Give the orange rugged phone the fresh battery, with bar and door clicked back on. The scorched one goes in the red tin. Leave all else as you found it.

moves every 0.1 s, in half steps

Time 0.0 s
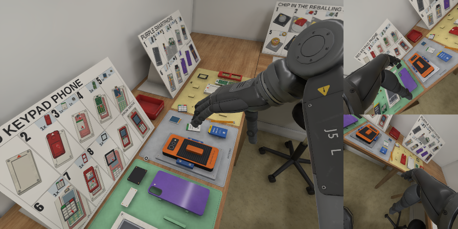C542 R618596367500600500418500557096t515488623i521606624m504606625r487607622l472604602e685584406 L530576325500600500582500443096t515512623i521394624m504394625r487393622l472396602e547563240

R501498498 L501498498
B503500502
B512500507
B525500513
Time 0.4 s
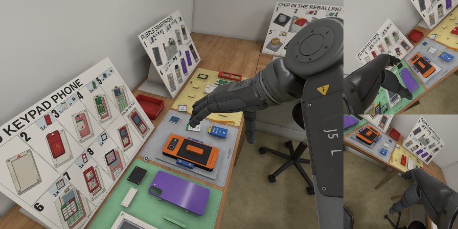C542 R615596367500600500417500556096t515488623i521606624m504606625r487607622l472604602e682584407 L527576324500600500583500444096t515512623i521394624m504394625r487393622l472396602e545563240

B536501519
B544501524
B551501528
B554501530
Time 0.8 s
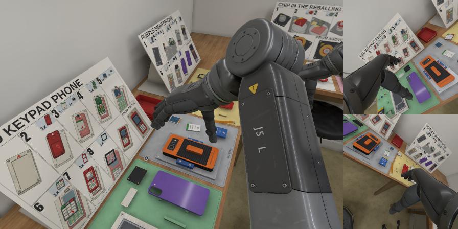C542 R590596375500600500413500550096t515488623i521606624m504606625r487607622l472604602e657584418 L505577325500600500587500451096t515512623i521394624m504394625r487393622l472396602e532563241

B553502529
B551502528
B546501525
B537501521
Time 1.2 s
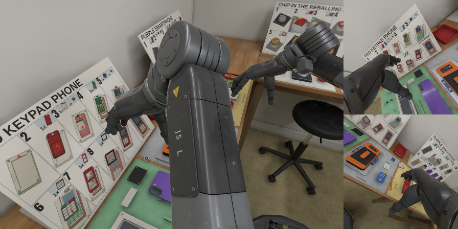C542 R563596379500600500409501542096t515488623i521606624m504606625r487607622l472604602e625584428 L483577322500600500591500458096t515512623i521394624m504394625r487393622l472396602e516563241

B527501515
B515500508
hold
hold
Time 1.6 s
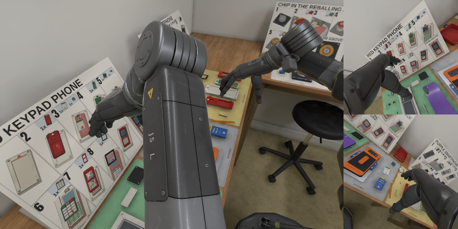C542 R557596379500600500408500540096t515488623i521606624m504606625r487607622l472604602e614583431 L478576321500600500592500460096t515512623i521394624m504394625r487393622l472396602e511563241

hold
hold
hold
hold
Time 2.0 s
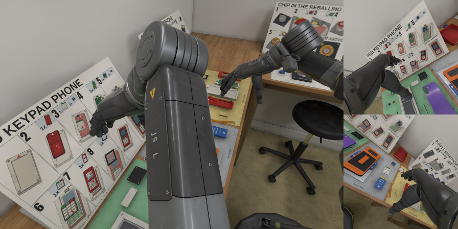C542 R557596380500600500409500540096t515488623i521606624m504606625r487607622l472604602e615584431 L478577321500600500592500460096t515512623i521394624m504394625r487393622l472396602e511563241

hold
hold
hold
L501498498i498500500m500512501r500507501l500501501
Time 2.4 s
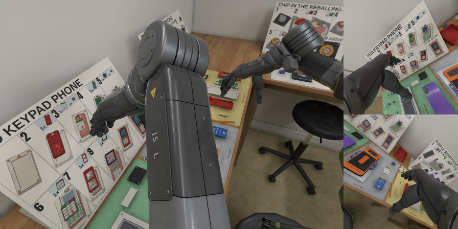C542 R557596380500600500409500540096t515488623i521606624m504606625r487607622l472604602e614584431 L478576321500600500592500460096t515512623i521394624m504394625r487393622l472396602e511563241

Li496500500m500543488r500533498l502518507
Li495500500m501559464r501562474l505549500
Lm502545454r502556453l507563474
R501498498 Li498500500m502521465r500531450l504544454
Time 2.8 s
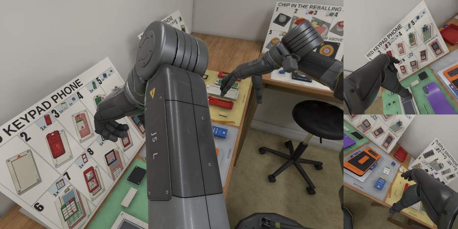C542 R557596380500600500409500540096t515488623i521606624m504606625r487607622l472604602e615584431 L478577321500600500592500460072t515512623i516396624m505454586r489458587l478455592e511563241

L501498498r501507469l501516460
Lm501502493r500501488l500501481
Lm500500495r501500496l501500494
Rm500499500 Ll501501497
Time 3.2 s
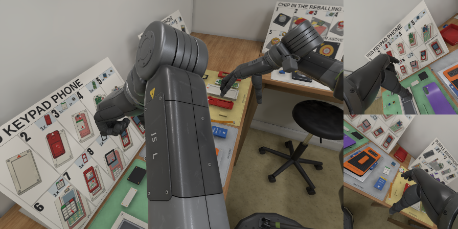C542 R557596380500600500409500540096t515488623i521606624m504606625r487607622l472604602e614584431 L478577321500600500592500460072t515512623i516395624m506456575r490460567l478461562e511563241

Ri498500500m500488501r500494501l500499500 Ll501500498
Ri496500500m500457488r500467498l502482507 Ll501500498
Ri495500500m502442464r502438474l505451500 Ll500499499
Rm502455454r502444453l507437475
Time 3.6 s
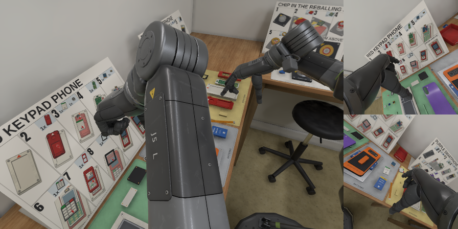C542 R557596380500600500409500540077t515488623i517605624m504554603r487557610l474570608e614584431 L478577321500600500592500460072t515512623i516395624m506456574r490460566l479461560e511563241

Ri498500500m502479465r503468451l505455455
Rl503483458
Rm500498493r500499490l500499479
Rm500500495l501500496
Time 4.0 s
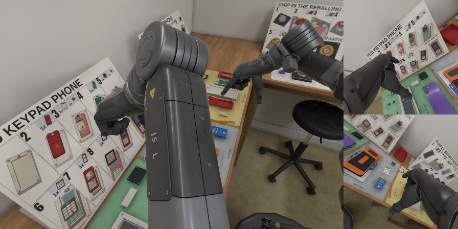C542 R557596380500600500409500540072t515488623i516605624m506543577r490540570l478538562e614584431 L478577321500600500592500460072t515512623i516395624m506456574r490460566l478461560e511563241

R500500500500496500500t500505501i499495501r500501496l501501497 L506500501500504500500t500495501i500504501
R496502502500488500500t500510501i499490501e525492509 L513508506500514500500t500490501i500510501
R494504506500478500500t500512501i500488501l500501498 L524516510500526500500t500489501i500511501
R490506508500468500500t500511500i500487496e546498510 L534524517500536500500t500489500i500513497
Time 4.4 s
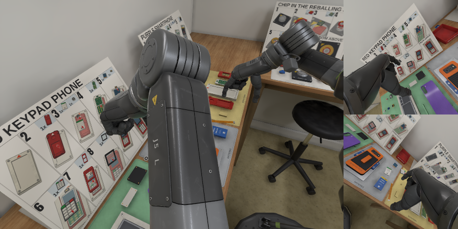C542 R556597380501600500405501530055t515499624i515594625m506544574r490540566l479539559e618583432 L481579323500600500586500449056t515502624i516406625m506456574r490460566l478461560e511565240

R488510509500458500500t500511494i500487488 L543530522500546500500t500489495i500513489
R484514511499450502500t500512487i501487483 L547536527500554500500t500488488i500514483
R481516512499446502500t500512484i501490487 L550540529503558499500t501488483i501511486
R479514515499444502500t501509487i502490493 L552540530503560499500t501491487i501510493
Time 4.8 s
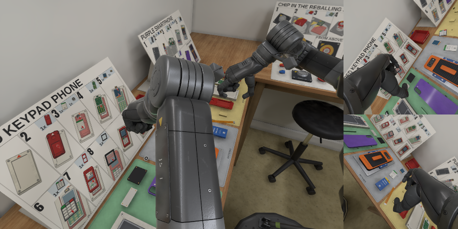C542 R552600383501600500400501496031t516514611i516577608m506544574r490540566l479539560e627585433 L490587329500600500561500421032t516486611i516423608m506456574r490460566l478461560e511571239

R480514513502444501500t501511493i501490498 L553540528501560498500t501489492i501509498
R482514514502444501500t501511497i501489500 L553540528500560500500t500491497i500504499
R481514512499444502500t501512499i500495500 L553538528500558500500t499498499i500503499
R480514513499444502500t501506500i500498500 L553538528500558500500t500495498i501508497m500500498r500500498l501500498
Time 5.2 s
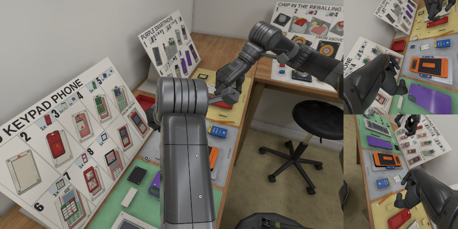C542 R548604386500600500410500457013t517527606i517567608m506544574r490540566l479539560e630588433 L501595335500600499523500403020t516478606i517430607m506456574r490460566l478461560e510579241

R480514513500444500500t500499499i501496498m500500499r500500499l500500499 L550540529501558498500t501500500i500501500m500501500r500500499l501500500e500526523
R480514513502444501500t499495500i500498500m501500500r501500500l501500500 L550542529501558498500t501498500i500499501m500500501
R481516512502444501500t500501500 L552550530501558498500m500500501r500500501l500500501
R482514510500446500500m500500501 L553562533502558501500
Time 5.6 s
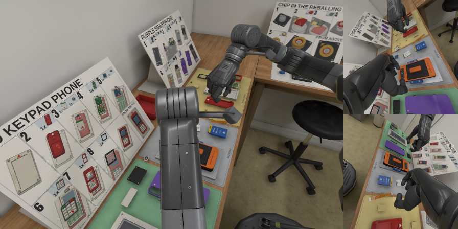C542 R543607389500600500433500426013t517526606i517565608m507544574r491540566l479539559e624592431 L511605342500600500482500402018t517476606i517431608m506457574r490460566l479461560e510585246

R484512511500450500500 L547572531502550501500
R485510509502458501500t501503498i501495498m500500499r499500499 L537574528500536500500
R490508505502466501500t501509496i502489495m500500497r499500497l500500497 L525564520500522500500
R493504503500476500500t500501500i500499500m499500500r499500500l499500500 L513548513500510500500
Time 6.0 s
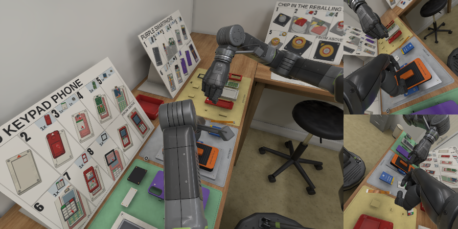C542 R540610391500600500456500410003t518533604i519558605m506543572r490540564l479539558e616594429 L517619348500600500460500408017t517476606i517430608m506456574r490460566l479461560e512593253

R497500501500486500500i499504502m500500501r500500501l500500501 L506530506
Rm500500502
Rt500498501 L501502498
hold
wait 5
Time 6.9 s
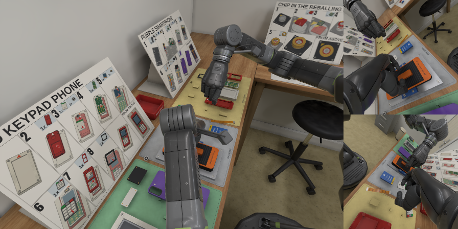C542 R540610391500600500459500409009t517530606i518564608m506543574r490540566l479539560e615594429 L518622348500600500460500408017t517476606i517430608m506456574r490460566l479461560e512596254

hold
R502496497 L502496497
L501494494
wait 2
L501498498
hold
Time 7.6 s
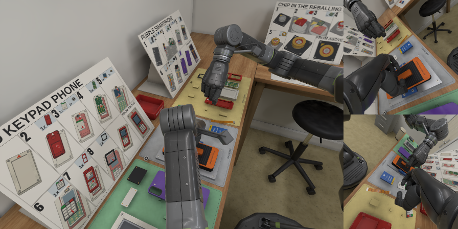C542 R540610391500600500459500409009t517530606i518564608m506543574r490540566l479539560e615594429 L518622348500600500460500408017t517476606i517430608m506456574r490460566l479461560e512595253

L503504499
L502514501
L502522501501502498500
L500524500
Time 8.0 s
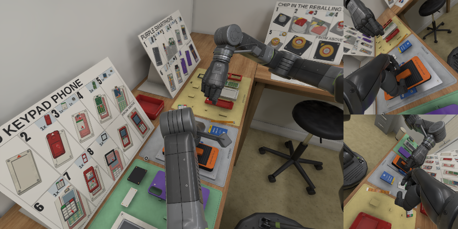C542 R540610391500600500459500409009t517530606i518564608m506543574r490540566l479539560e615594429 L518625348500600500459500409017t517476606i517430608m506456574r490460566l479461560e513597253

L501520498
L501514498502500501500
L501510498
L501510498
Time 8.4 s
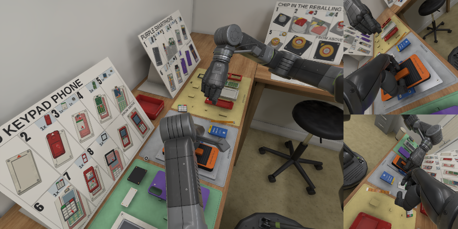C542 R540610391500600500459500409009t517530606i518564608m506543574r490540566l479539560e615594429 L518628349500600501459501409017t517476606i517430608m506456574r490460566l479461560e513599253

L501508498
hold
hold
Lt500495501i500504501
hold
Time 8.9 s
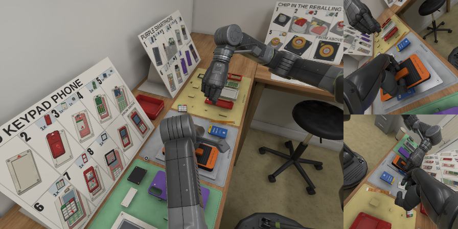C542 R540610391500600500459500409009t517530606i518564608m506543574r490540566l479539560e615594429 L518629349500600501459501409015t517475606i517432607m506456574r490460566l479461560e513600253

hold
Li501505500
Li501505500
Lt501498500i501505500
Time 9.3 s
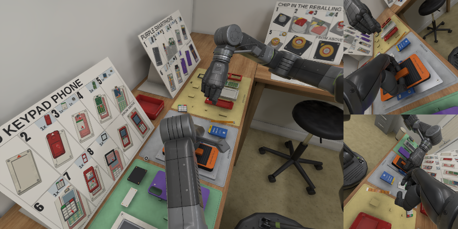C542 R540610391500600500459500409009t517530606i518564608m506543574r490540566l479539560e615594429 L518629349500600501459501409010t517472607i518437608m506457574r490460566l479461560e513600253

Lt500497500i500505500
Lt500496500i499500500
Lt500499499i500501499
Lt501493497i501507497m500500498r500500498l500500498
Lt502488495i503512494m500500497r500500497
Lt502486494i503514493m500500497l501500497
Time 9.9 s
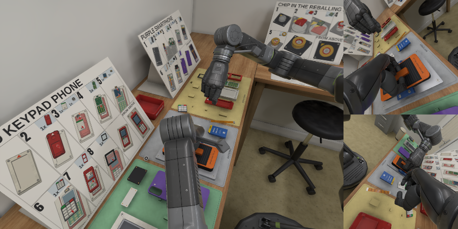C542 R540610391500600500459500409009t517530606i518564608m506543574r490540566l479539560e615594429 L518629349500600501459501409007t518470606i519439607m506456572r490460564l479461558e513600253

Lt502485493i503515492m500500497r500500497
Lm500500497r500500497l501499497
R502496497 Lt500485493m500500497
Lm500500497r500500497l500500498
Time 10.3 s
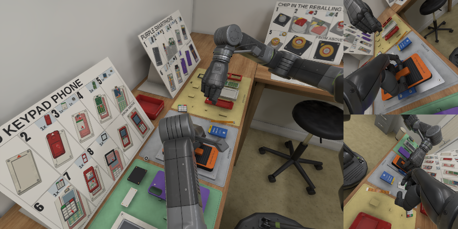C542 R540610391500600500459500409009t517530606i518564608m506543574r490540566l479539560e615594429 L517629349500600501460501408007t521470607i526439608m506456568r490460561l479460555e513599253

Li495516491m500500497r500500497l500500498
hold
L509500494m500500497r500499497l500499498
L508496495
